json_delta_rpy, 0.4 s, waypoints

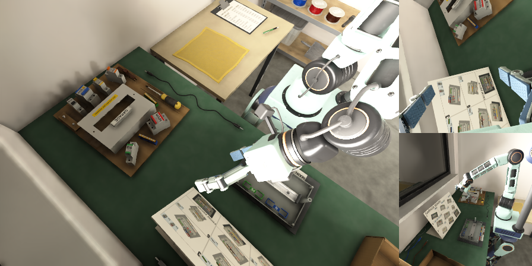R 473 -79 298, 37 -45 -81, -88 12 -47, 138. Base. Camera 606 -60 755, -36 -23 -91, -63 77 6

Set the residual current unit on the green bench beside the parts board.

{"arm": {"position": {"x": 32.8, "y": -31.5, "z": -8.5}, "rotation": {"roll": 17.3, "pitch": -7.5, "yaw": -20.2}, "grip": 0.71}, "base": {"forward": -0.2, "left": 0.0, "turn_left": 0.0}}
